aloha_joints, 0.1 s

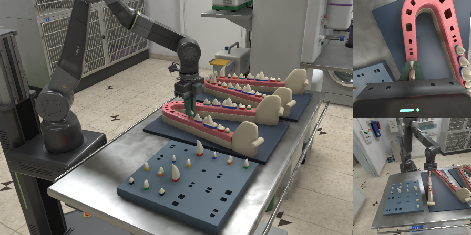R joints -27 33 86 0 61 49, 521 163 954, 0 0 -100, 37 93 0, 13. Torso joints 428. Base. Camera 907 -880 1494, -35 82 -45, 93 37 -5
[-0.473, 0.577, 1.500, 0.003, 1.065, 0.850, 0.12, 0.428, 0.000, 0.000, 0.000]

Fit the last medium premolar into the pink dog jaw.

[-0.472, 0.592, 1.511, 0.003, 1.037, 0.849, 0.00, 0.428, 0.000, 0.000, 0.000]
